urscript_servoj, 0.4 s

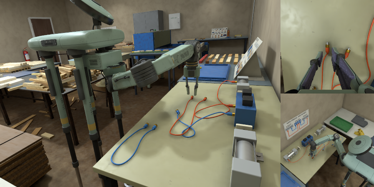R joints 39 105 -75 111 -69 96 -23, 637 150 900, 0 3 -100, 99 14 0, 27. Torso joints 563. Base. Camera 838 -840 1255, -45 83 -33, 89 45 -9
servoj([0.6883, 1.8404, -1.3142, 1.9376, -1.2117, 1.6725, -0.4019])
rq_move(198)
set_torso([0.563])
set_base([0.000, 0.000, 0.0000])

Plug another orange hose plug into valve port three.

servoj([0.6896, 1.8125, -1.3551, 1.9630, -1.2498, 1.6408, -0.3941])
set_base([0.000, 0.000, -0.0002])
